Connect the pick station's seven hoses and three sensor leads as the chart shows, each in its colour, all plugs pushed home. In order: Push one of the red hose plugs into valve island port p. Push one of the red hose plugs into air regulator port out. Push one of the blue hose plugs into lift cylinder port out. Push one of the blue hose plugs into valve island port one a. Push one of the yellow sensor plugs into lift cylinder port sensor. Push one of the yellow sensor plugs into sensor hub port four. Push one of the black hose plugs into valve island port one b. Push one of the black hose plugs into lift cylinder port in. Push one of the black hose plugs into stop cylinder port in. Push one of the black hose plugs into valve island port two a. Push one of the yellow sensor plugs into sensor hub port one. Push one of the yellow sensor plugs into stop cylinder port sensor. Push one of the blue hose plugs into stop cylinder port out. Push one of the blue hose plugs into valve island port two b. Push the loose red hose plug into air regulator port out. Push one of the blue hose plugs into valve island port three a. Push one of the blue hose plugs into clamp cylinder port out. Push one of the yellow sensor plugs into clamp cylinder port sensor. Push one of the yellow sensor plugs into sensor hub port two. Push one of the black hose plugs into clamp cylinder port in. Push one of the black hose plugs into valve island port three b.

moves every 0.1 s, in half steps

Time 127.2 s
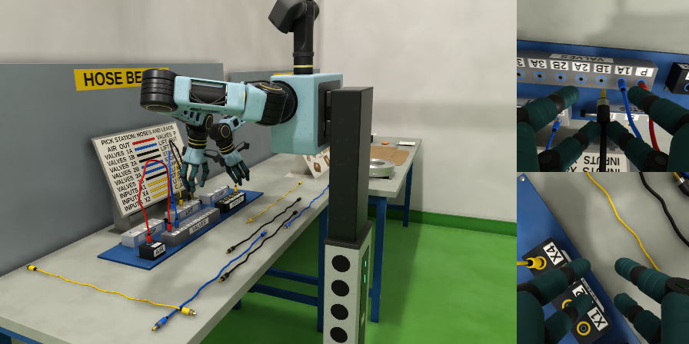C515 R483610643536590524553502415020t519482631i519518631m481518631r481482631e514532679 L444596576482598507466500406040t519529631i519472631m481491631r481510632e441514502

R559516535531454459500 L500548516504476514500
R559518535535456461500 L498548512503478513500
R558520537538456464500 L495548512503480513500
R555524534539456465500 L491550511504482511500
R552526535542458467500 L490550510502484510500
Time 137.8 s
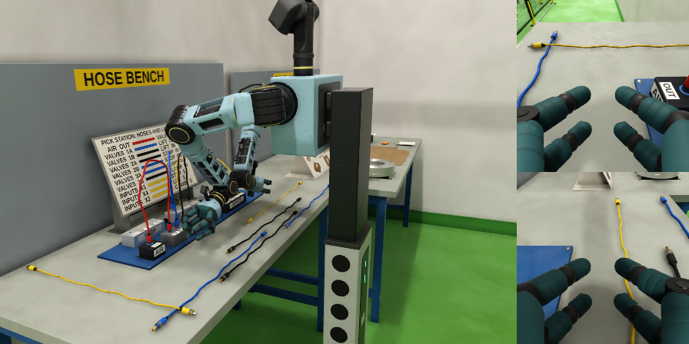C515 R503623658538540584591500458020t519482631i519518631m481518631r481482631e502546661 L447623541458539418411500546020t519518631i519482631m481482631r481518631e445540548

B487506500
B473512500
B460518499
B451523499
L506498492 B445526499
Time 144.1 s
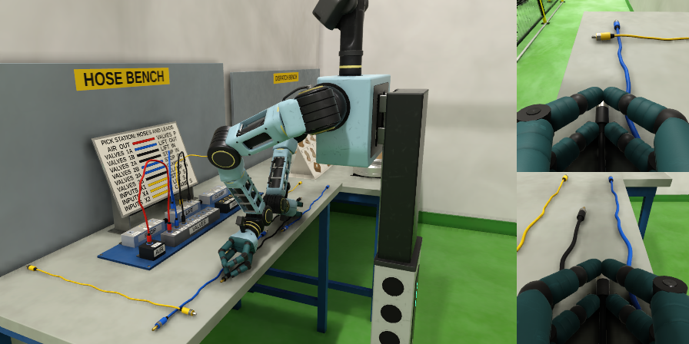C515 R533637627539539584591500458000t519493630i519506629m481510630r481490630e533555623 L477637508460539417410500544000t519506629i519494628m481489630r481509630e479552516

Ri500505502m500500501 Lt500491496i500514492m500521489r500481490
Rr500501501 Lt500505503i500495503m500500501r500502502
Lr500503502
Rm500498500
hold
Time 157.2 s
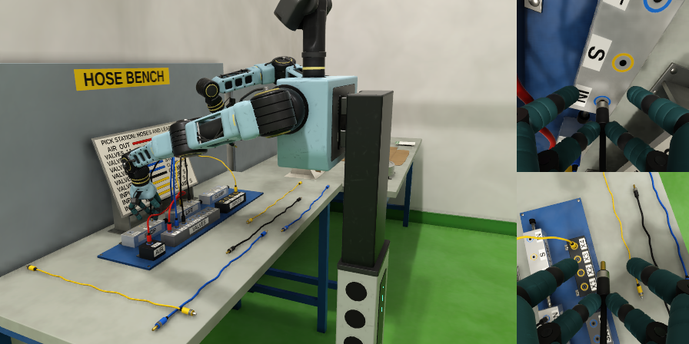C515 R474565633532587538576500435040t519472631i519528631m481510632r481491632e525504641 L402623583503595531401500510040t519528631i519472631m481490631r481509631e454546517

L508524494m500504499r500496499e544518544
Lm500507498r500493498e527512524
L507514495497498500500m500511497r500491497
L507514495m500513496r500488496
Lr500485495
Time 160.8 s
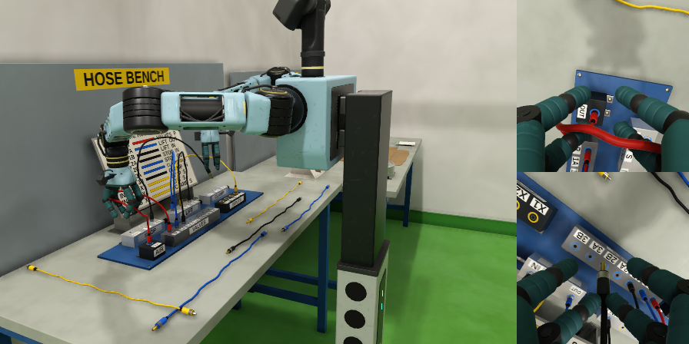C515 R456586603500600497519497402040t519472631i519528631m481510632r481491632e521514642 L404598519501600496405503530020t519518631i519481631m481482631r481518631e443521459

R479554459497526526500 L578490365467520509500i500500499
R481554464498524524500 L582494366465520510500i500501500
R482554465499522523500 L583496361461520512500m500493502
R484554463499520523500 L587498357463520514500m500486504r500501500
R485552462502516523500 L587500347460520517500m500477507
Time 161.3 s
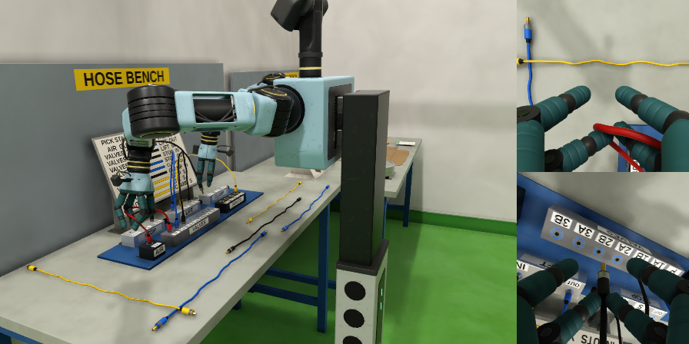C515 R450599597483598497501497400040t519472631i519528631m481510632r481491632e519518641 L419598494488596473410501543020t519518631i519482631m481506622r481517631e454521438

R485552459503514521500 L591504336459520518500m500466511r500502500
R510486485503500500500 L510498482502500501500t500498500i500502500m500456515r500497499 B500500500
L507498482m500450515r500496499
R517462501 Lm500444515
L508492478m500440512r500497499
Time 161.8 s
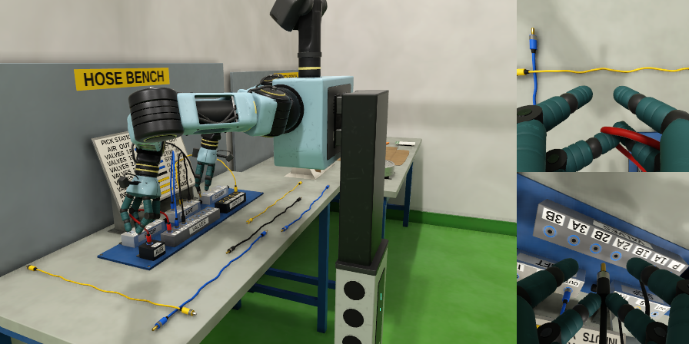C515 R449600596479598498498497400040t519472631i519528631m481510632r481491632e518519641 L422599493485595472411499545017t519516631i519483631m481507621r481516631e454521437

R505498494500498500500 Lm500437510
Lm500437508
R505496488 Lm500438507
Lm500439506
Lr500503501
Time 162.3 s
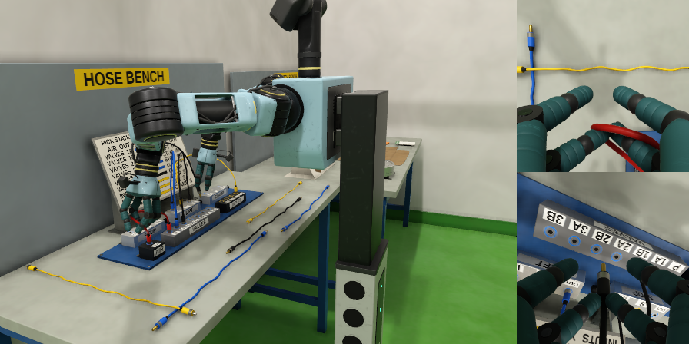C515 R449600596480598497499497400040t519472631i519528631m481510632r481491632e518519641 L421599494484595473410498544016t519516631i519484631m481498626r481512630e454522437

Lr500504501
Lr500505502
L509488474501502496500r500506502
L507480479508502491500r500506502
L505472488515504489500r500506501
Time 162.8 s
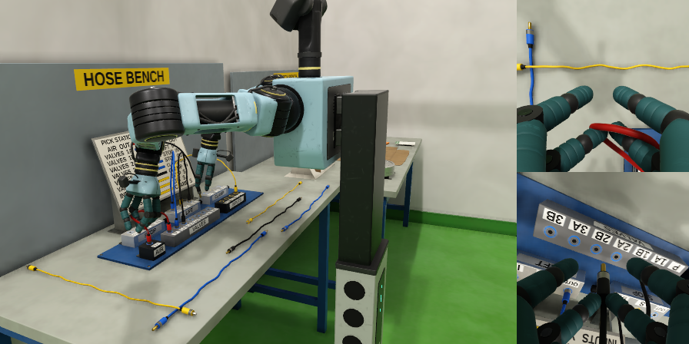C515 R449600596480598497499497400040t519472631i519528631m481510632r481491632e518519641 L421598494485596475410497543016t519516631i519484631m481497627r481514631e455522436

L502466494517504486500r500507501
L503464497520504485500
L502462501521504484500r500507501
L500462503521504484500
L501462506521504484500m500450500
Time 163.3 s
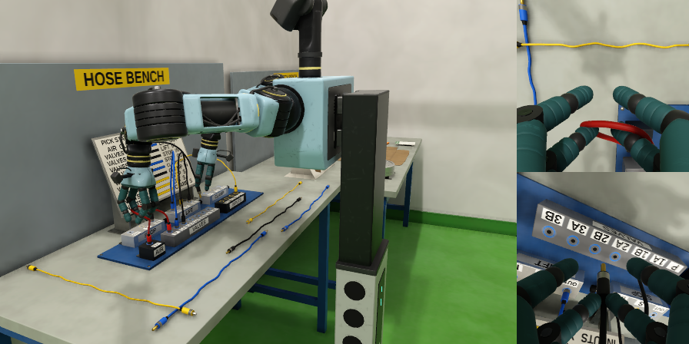C515 R449600596480598497499497400040t519472631i519528631m481510632r481491632e518519641 L420593499494599491410498543016t519516631i519484631m481488631r481516631e457521434

L501460506521504484500r500506501
L502460507524504483500m500455499
L501458508524504483500m500458498
L502458510524504483500m500459498r500504501
L502458510521504484500m500461498
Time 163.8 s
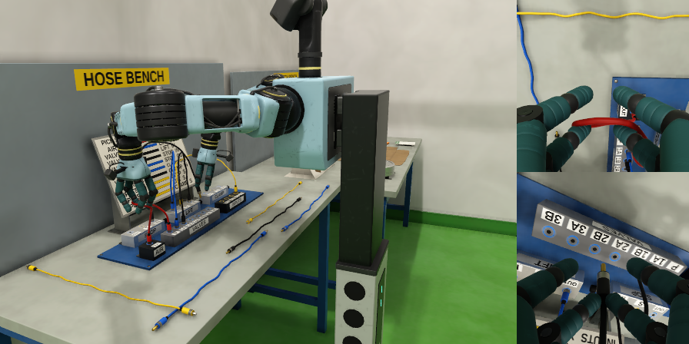C515 R449600596480598497499497400040t519472631i519528631m481510632r481491632e518519641 L418587505502600508409498542016t519516631i519484631m481481633r481518631e458521433

L502460507520506485500m500463498r500503501
L503466503516506487500m500465498r500502501
Lm500466497r500501500
L509478489m500467497r500499500
Lm500469498
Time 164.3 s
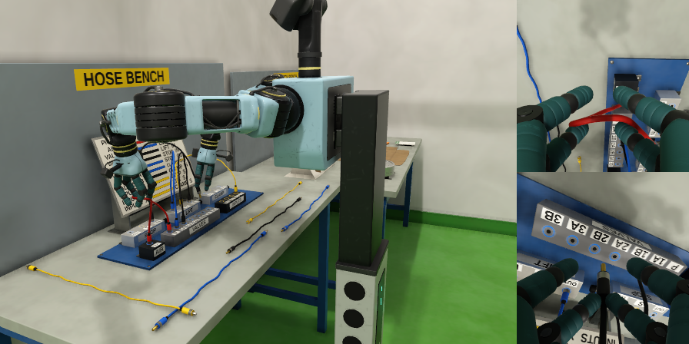C515 R449600596480598497499497400040t519472631i519528631m481510632r481491632e518519641 L418584508507598518409499542016t519516631i519484631m481479633r481519632e458521433

Lm500470498r500499500
R507496495 Lm500496500r500499500
Lm500523500r500498500
Lm500530500
hold
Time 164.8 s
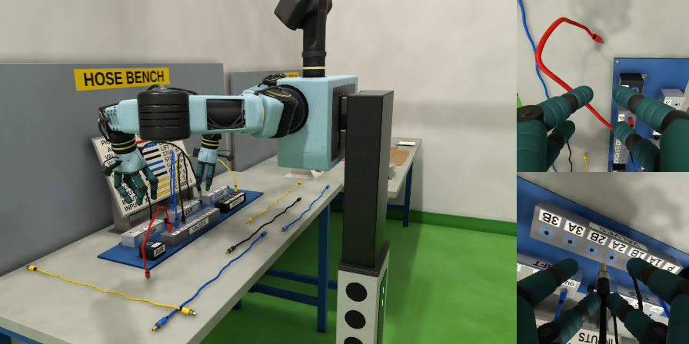C515 R450600594480598498499498400040t519472631i519528631m481510632r481491632e518520640 L419582506510598518410501544016t519516631i519484631m481471633r481517632e457521434

Lm500513498
hold
hold
hold
hold
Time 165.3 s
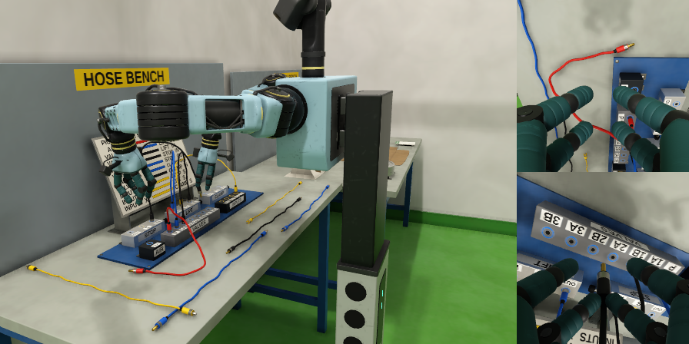C515 R450600595480598498499498400040t519472631i519528631m481510632r481491632e518520641 L419582506510598518410501544016t519516631i519484631m481483631r481516632e457521434

hold
hold
hold
hold
hold
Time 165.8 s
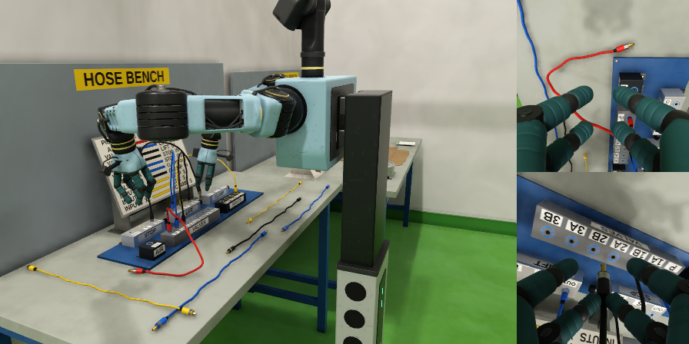C515 R450600595480598498499497400040t519472631i519528631m481510632r481491632e518520641 L418582506510598518410501544016t519516631i519484631m481483631r481516632e457521434

hold
R494510492502504504500
R486524483502508510500
R479540475504510514500
R476550472503510515500
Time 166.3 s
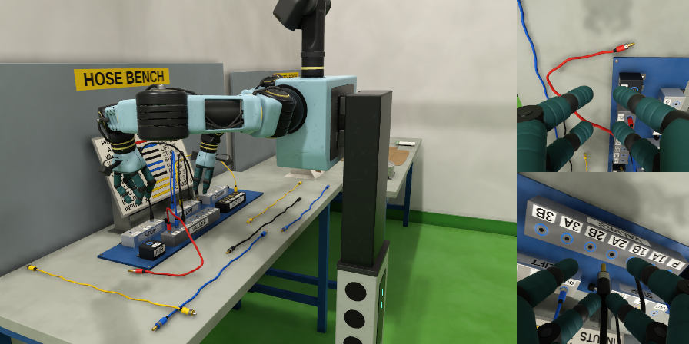C515 R447603593476597500496499400040t519472631i519528631m481510632r481491632e515521639 L418582506510598518410501544016t519516631i519484631m481483631r481516632e457521434

R478558474503510515500
R481562479503508513500
R489556485502506510500e476526475
R492544494e483522483
R498524499 Le499498502
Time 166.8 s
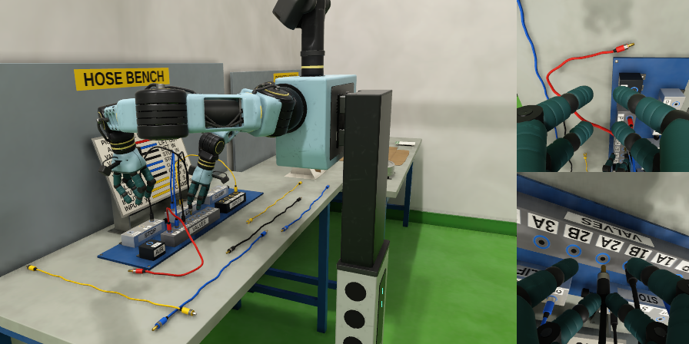C515 R443615589468595503490500401040t519472631i519528631m481510632r481491632e510528633 L418582506510598518410501544016t519516631i519484631m481483631r481516632e457520434

R502512501
hold
hold
hold
hold
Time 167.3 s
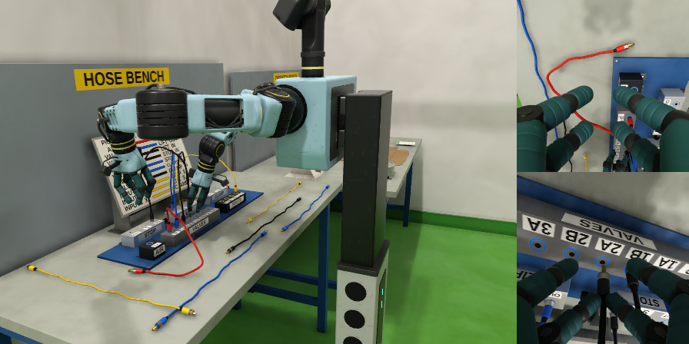C515 R442617589468595504490500401040t519472631i519528631m481510632r481491632e509528633 L418582506510598518410501544016t519516631i519484631m481483631r481516632e457520434

R503498500
R504498501
R503498503
hold
hold
hold
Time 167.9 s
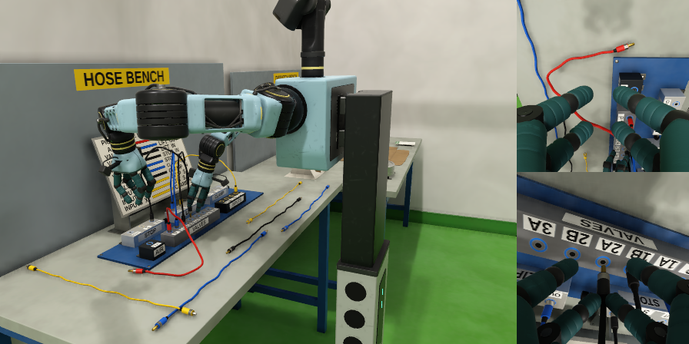C515 R442617589468595504490500401040t519472631i519528631m481510632r481491632e509528633 L418582506510598518410501544016t519516631i519484631m481483631r481516632e457520434

R506504502
R509508502
R507510504
R503508503
R499506502
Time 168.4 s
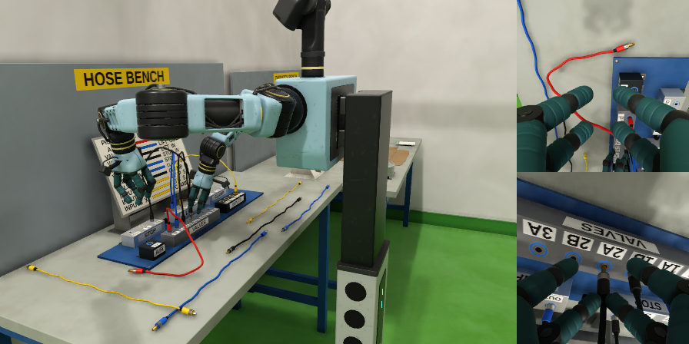C515 R443619589468595503490500401040t519472631i519528631m481510632r481491632e510529633 L418582506510598518410501544016t519516631i519484631m481483631r481516632e457520434

R497504500
R496504502
R496504502
R499506502
R503504500
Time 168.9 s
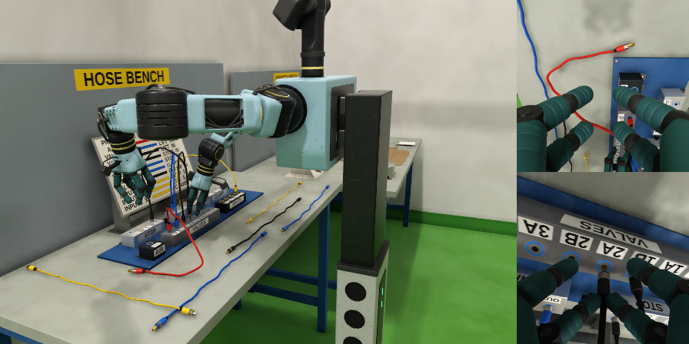C515 R442620589468595503490500401040t519472631i519528631m481510632r481491632e509530632 L418582506510598518410501544016t519516631i519484631m481483631r481516632e457520434

hold
hold
R504500501
hold
hold
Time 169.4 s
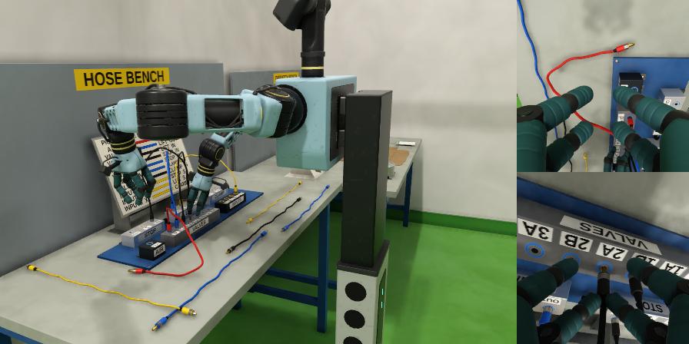C515 R442620589468595504490500401040t519472631i519528631m481510632r481491632e509530632 L418582506510598518410501544016t519516631i519484631m481483631r481516632e457520434

hold
hold
R502502501
hold
hold
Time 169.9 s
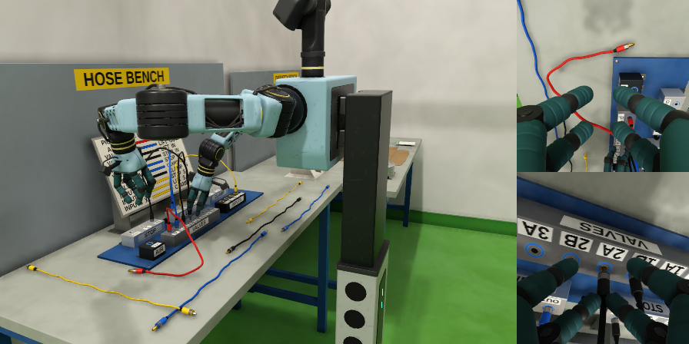C515 R442620589468595504490500401040t519472631i519528631m481510632r481491632e509530632 L418582506510598518410501544016t519516631i519484631m481483631r481516632e457520434

hold
hold
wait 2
R504506501
R506512499
R506516499
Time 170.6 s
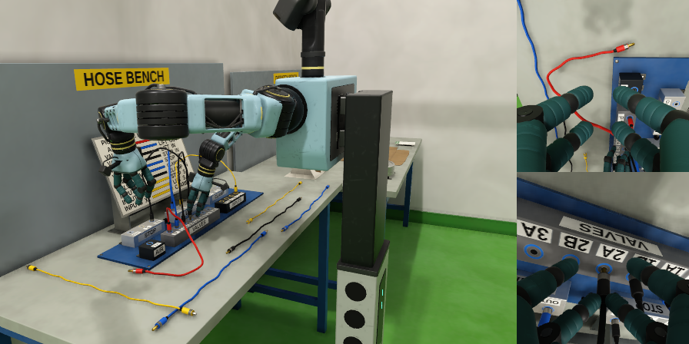C515 R442621589467594504490500401040t519472631i519528631m481510632r481491632e509531632 L419582506510598518410501544016t519516631i519484631m481483631r481516632e457520434

R504518501
R502518501
R502516501
R503520503
R503522503
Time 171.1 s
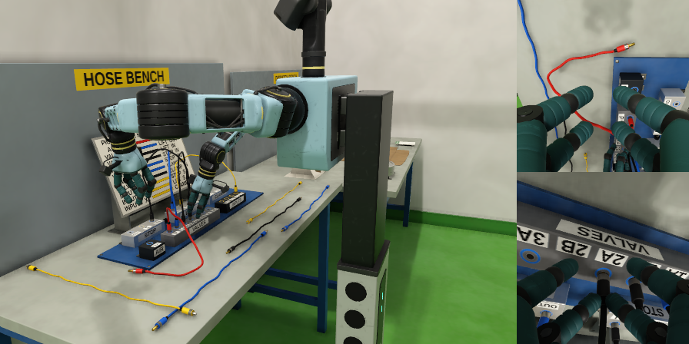C515 R442623589467594504490500401040t519472631i519528631m481510631r481491631e509532632 L419582506510598518410501544016t519516631i519484631m481483631r481516632e457520434

R503524503m500495498r500504498
R503528503m500492497r500506497
R503524503m500489496r500508496
R503526503m500487495r500512495
R503526503m500486495r500515494
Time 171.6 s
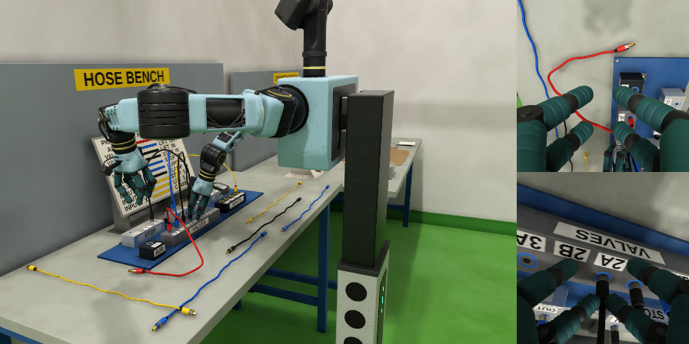C515 R442624589466594504490500400040t519472631i519528631m481509630r481490630e509533632 L419582506510598518410501544016t519516631i519484631m481483631r481516632e457520434

Rm500487496r500513496
R502516504
R502506504
R502500504
R502494504
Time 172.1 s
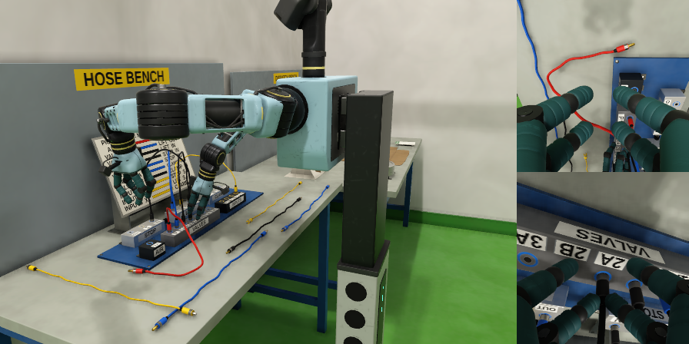C515 R442624589467594504490500400040t519472631i519528631m481509631r481490631e509533632 L418582506510598518410501544016t519516631i519484631m481483631r481516632e457520434

Rm500495498r500507498
R503496503m500492497r500510497
Rm500489495r500513495
Rm500485493r500516493
Rm500483492r500517492
hold
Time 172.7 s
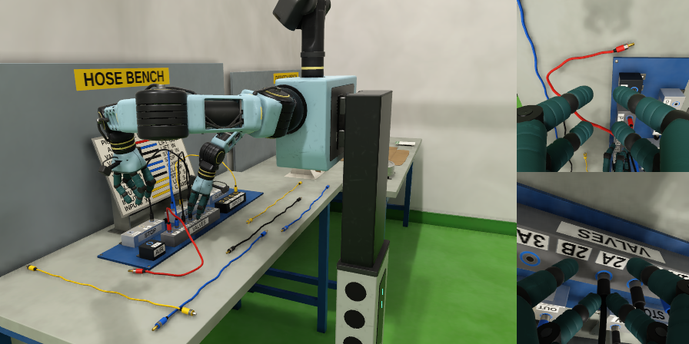C515 R442623589468595504490500401040t519472631i519528631m481510632r481491632e509532632 L418582506510598518410501544016t519516631i519484631m481483631r481516632e457520434

hold
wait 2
Rt500503500i500496499m500499499r500501499
Rt500510500i500494500
Rt500510500
Rt500505500i500495500
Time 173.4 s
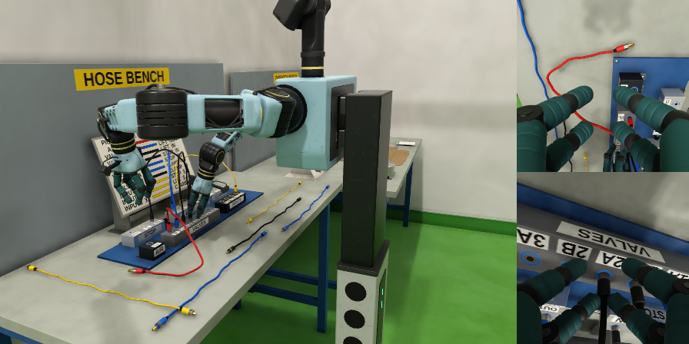C515 R442623589468595504490500401027t519480631i519523631m481512632r481490632e509532632 L418582506510598518410501544016t519516631i519484631m481483631r481516632e457520434

Rt500503500i500495500m500498500r500501500
R511486499i500495500m500504500r500496500
R525468498m500508499r500490499 L504500498499500502500
R549446491500502497500i500498500m500508499 L511504493495500503500
R572432484498502493500m500505499r500494499 L517510486488502505500
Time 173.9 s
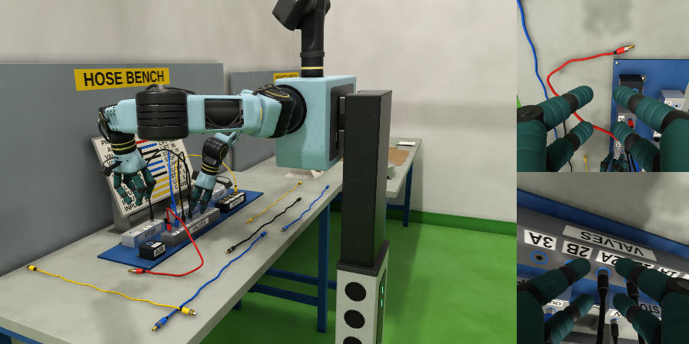C515 R447617588468595504489500401020t519482631i519518631m481518631r481482631e511530634 L419583505509598517410501544016t519516631i519484631m481483631r481516632e458520434

R598426469499504486500m500501500r500499500e525450526 L530518473478504511500e502500501
R619430456498506480500e520454517 L540528461469506516500
R631446442498508475500e507464504 L552538447458508523500
R634462432495508468500e497480495 L562548434450510526500
R626480422494510464500e480494481 L567552428443512531500
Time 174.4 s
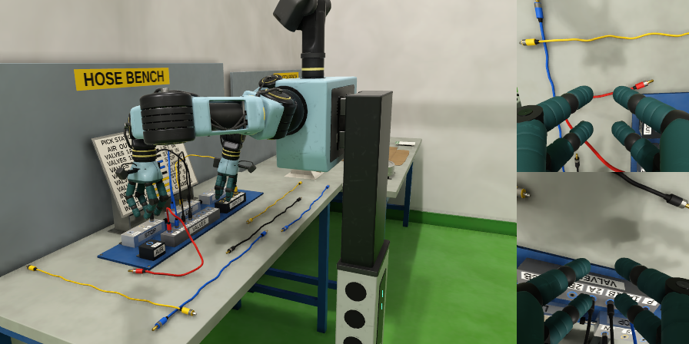C515 R472605577483599502485500401020t519482631i519518631m481518631r481482631e515521638 L428590494495599489413501549016t519516631i519484631m481483631r481516632e460522431

R616494419493510461500 L571556426442512533500
R603510416493512458500 L574558426441512534500
R593522416492510457500 L575560427441512537500
R575536419490512456500 L572558432445512535500
R559546425488510454500 L566552438452512533500
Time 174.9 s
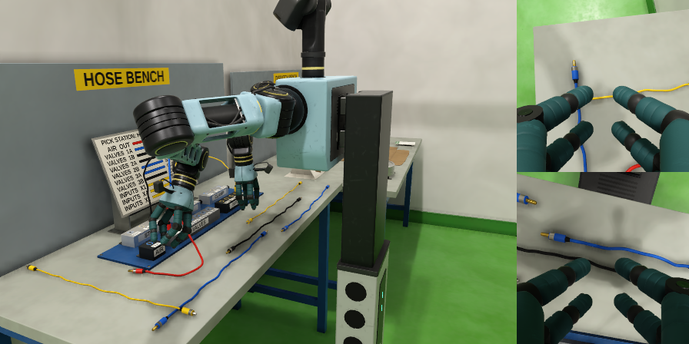C515 R493609559513599497476500403020t519482631i519518631m481518631r481482631e507526630 L442603478468582452417500556016t519516631i519484631m481483631r481516632e457525434

R537548440489510457500 L551540454464508525500e469540541
R521544458490506465500 L534524471476504517500
R509530479492504478500 L519512487488502508500
R505516491
hold
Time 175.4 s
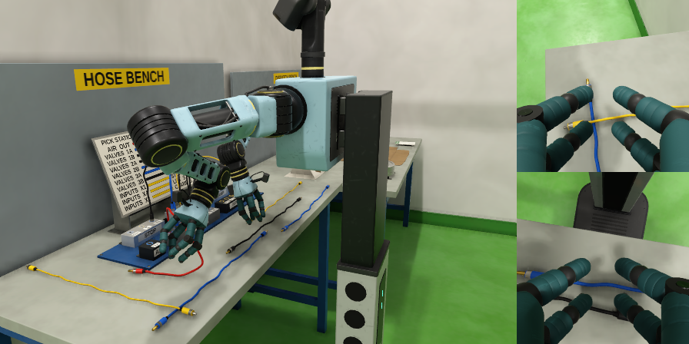C515 R496616552533594491473500404020t519482631i519518631m481518631r481482631e503537624 L447607472458571443419500559016t519516631i519484631m481483631r481516632e453531439

hold
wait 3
L503498503
L502500504
hold
hold
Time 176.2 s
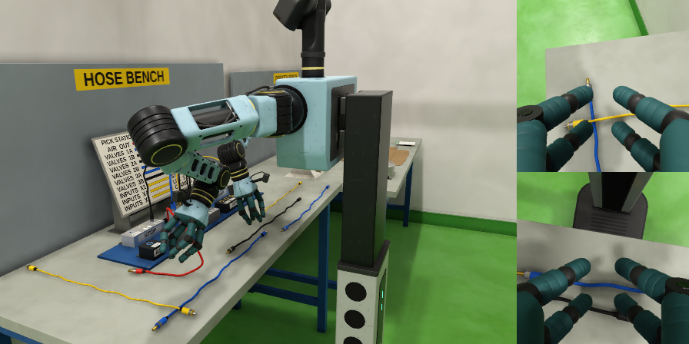C515 R496616552533594491473500404020t519482631i519518631m481518631r481482631e503537624 L447607472458571443419500559016t519516631i519484631m481483631r481516632e453531440

hold
L502498501
B501501503
B503504512
B507507525
B510511538
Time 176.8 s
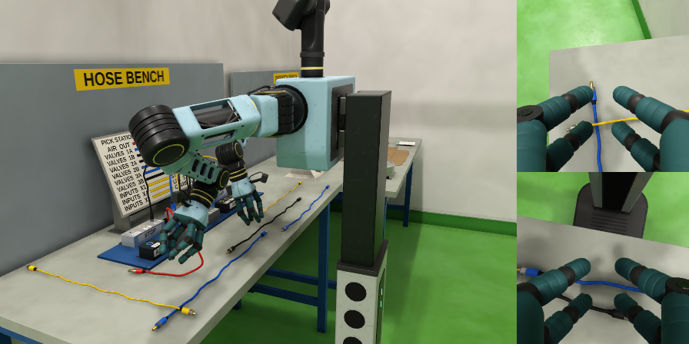C515 R494616550533594491476500403020t519482631i519518631m481518631r481482631e498537622 L448607469460571441417500556016t519516631i519484631m481483631r481516632e454531436

B513515550
B516519560
B518521568
B519523574
B520524579
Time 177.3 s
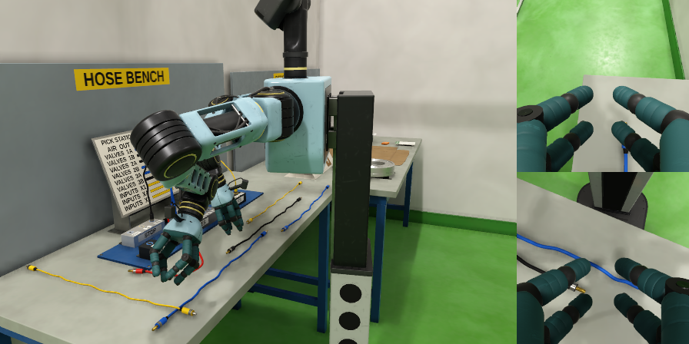C515 R478616531534594499497500400020t519482631i519518631m481518631r481482631e467537603 L450607442474571434407500537016t519516631i519484631m481483631r481516632e464531412

B520525581
B520525581
B520525579
B519523575
B518521568
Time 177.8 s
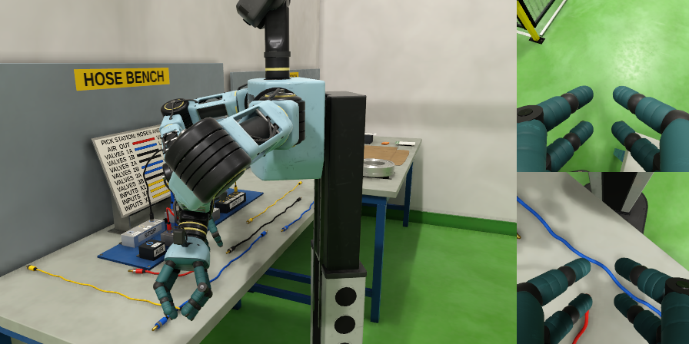C515 R466616503533594509526500403020t519482631i519518631m481518631r481482631e435537568 L464607409494571430400500509016t519516631i519484631m481483631r481516632e485531384

B516518560
B513515550
B510512539
B507508526
B504504513
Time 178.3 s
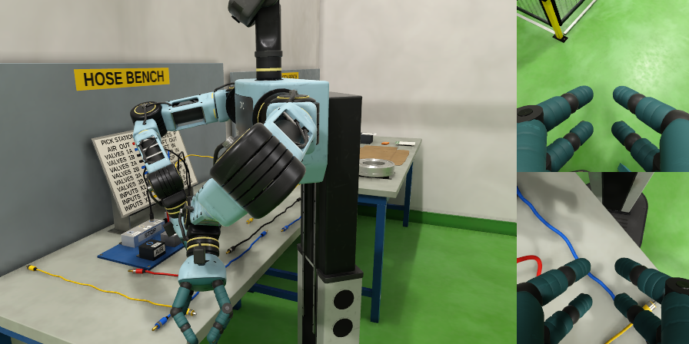C515 R462616485531594514541500409020t519482631i519518631m481518631r481482631e420537545 L476607393505571430400500492016t519516631i519484631m481483631r481516632e501531372

hold
hold
hold
R502500501
hold
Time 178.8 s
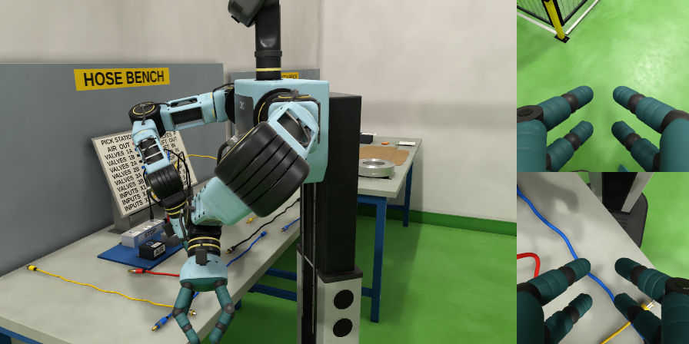C515 R462616485531594514542500409020t519482631i519518631m481518631r481482631e420537544 L476607393506571430400500492016t519516631i519484631m481483631r481516632e501531371

hold
hold
hold
R498498499501506496500
R496496492503512490500
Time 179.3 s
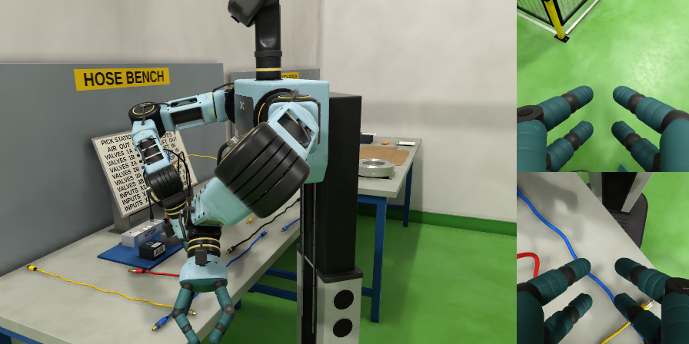C515 R462616484531594514541500409020t519482631i519518631m481518631r481482631e420537544 L476607392506571430400500492016t519516631i519484631m481483631r481516632e501531371

R491494482508522481500
R488494477509528474500
R484494472510536466500
R481498469509542461500
R480502468507544459500
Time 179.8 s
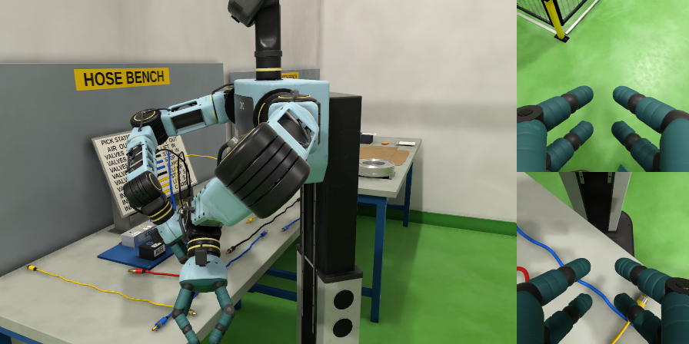C515 R459615479552584511521500402020t519482631i519518631m481518631r481482631e421543545 L476607392506571430400500492016t519516631i519484631m481483631r481516632e501531371

R477506468504546457500
R479512469502546457500
R477516471497546456500
R479522472494546457500
R478526474492546460500e524554512
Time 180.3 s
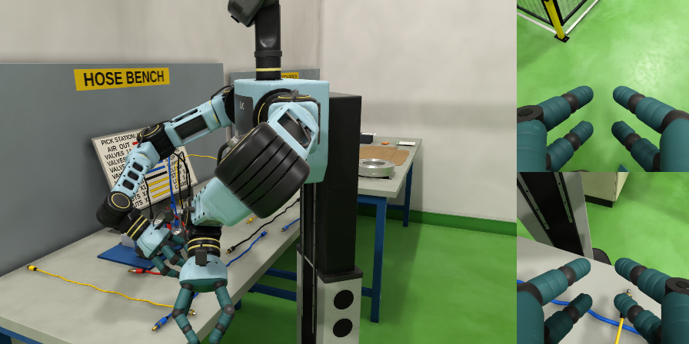C515 R455617471577563490487500401020t519482631i519518631m481518631r481482631e425554547 L476607392506571430400500492016t519516631i519484631m481483631r481516632e502531371

R481530476491542461500e526550509
R484530479491538467500
R487526484490530474500
R490520490491524482500
R495512496493514489500
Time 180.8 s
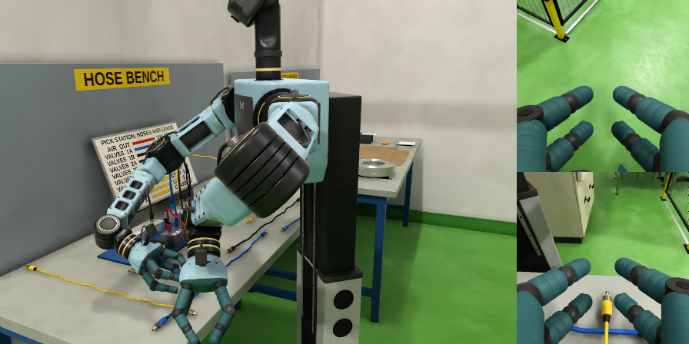C515 R451622466584541465461500408020t519482631i519518631m481518631r481482631e430564548 L476607392506571430400500492016t519516631i519484631m481483631r481516632e502531371

hold
R502502501
hold
hold
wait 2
R506510499502500504500
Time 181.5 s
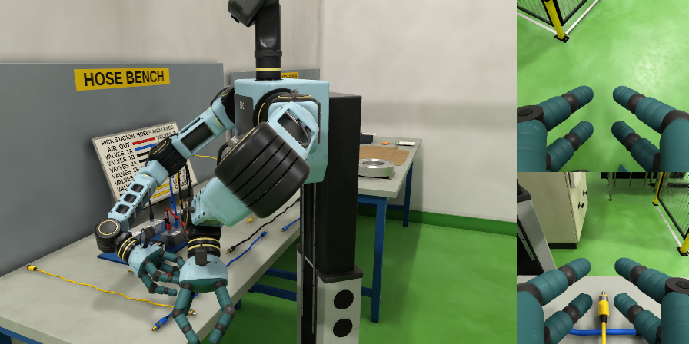C515 R451623465584539462459500409020t519482631i519518631m481518631r481482631e431565548 L476607392506571430400500492016t519516631i519484631m481483631r481516632e501531371

R508524499504498508500
R511540496505498512500
R510550498505498512500
R507550498
R506546499503500505500
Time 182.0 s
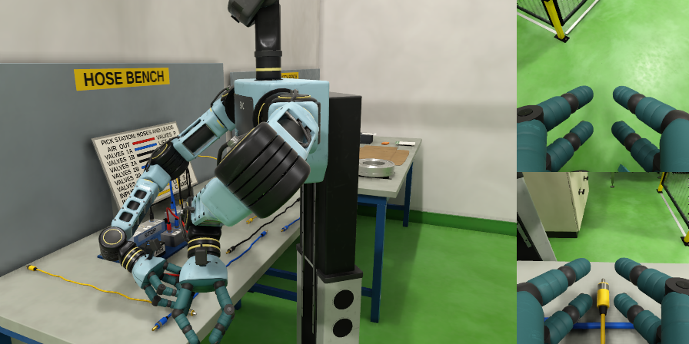C515 R452632464582545464460500408020t519482631i519518631m481518631r481482631e433567545 L476607392506571430400500492016t519516631i519484631m481483631r481516632e501531371

R504536501
R503526503500500503500
R500516503
R500506503
hold
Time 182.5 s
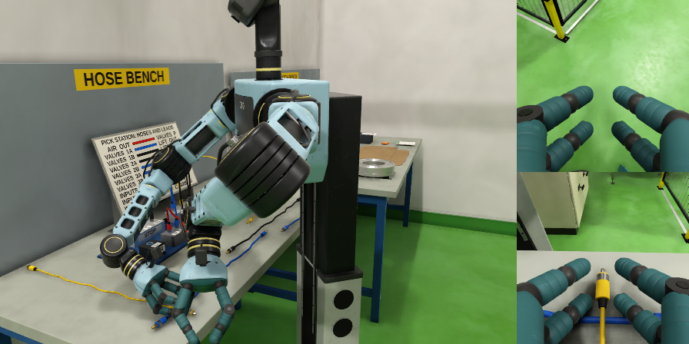C515 R452637464581547465460500408020t519482631i519518631m481518631r481482631e435569542 L476607392506571430400500492016t519516631i519484631m481483631r481516632e501531371

hold
hold
Rt500505500i500495500m500495500r500505500
hold
Rt500505500i500495500
Rt500504500i500495500m500495500r500505500
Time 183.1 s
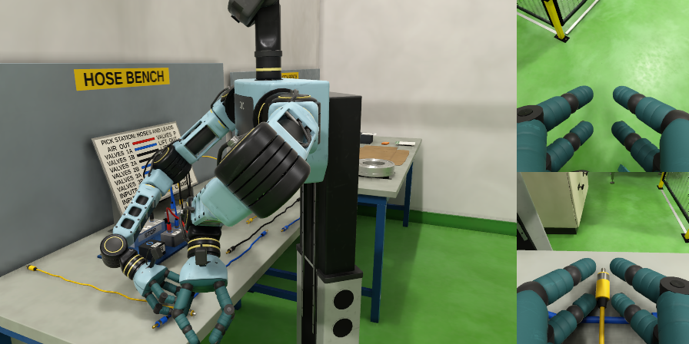C515 R452637464581547464460500408010t519487631i519513631m481515631r481486631e435569542 L476607392506571430400500492016t519516631i519484631m481483631r481516632e501531371

Rt500507498i500489496m500488496r500511496
Rt500516493i500476488m500475488r500524488
Rt500516492i500477487m500474486r500524487
Rt500496502i500505503m500500501r500498502
Rt500496502i500506503r500497502
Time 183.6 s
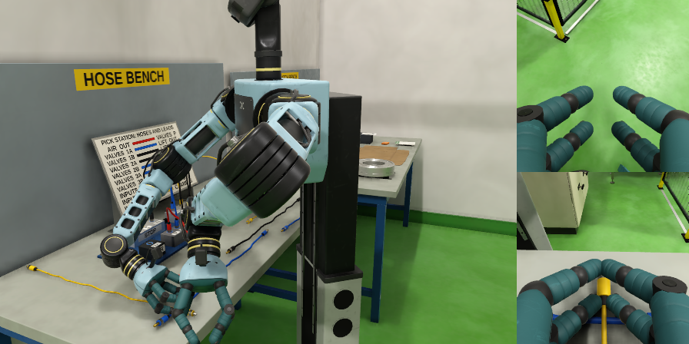C515 R452637464581547465460500408000t519492630i519506629m481511631r481490630e435569542 L476607392506571430400500492016t519516631i519484631m481483631r481516632e501531371

Rr500497502
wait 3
Rm500499500
hold
hold
Rt500482501i500510500m500492498r500508498
Rt500482500m500488496r500512496
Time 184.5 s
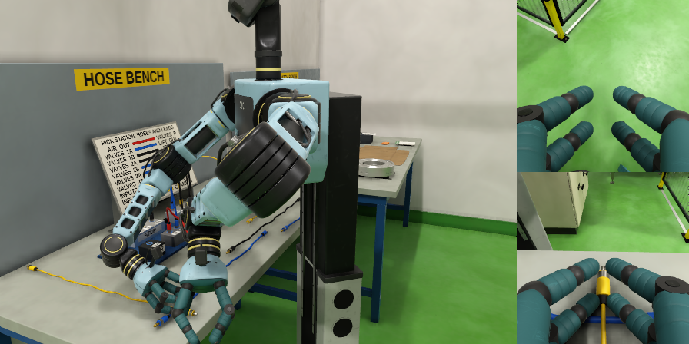C515 R452637464581547465460500408008t519487631i519511631m481511631r481489631e435569542 L476607392506571430400500492016t519516631i519484631m481483631r481516632e501531371

Ri500510500m500485495r500515495
Ri500512500m500484493r500516493
Ri500510500m500483492r500517492
hold
hold
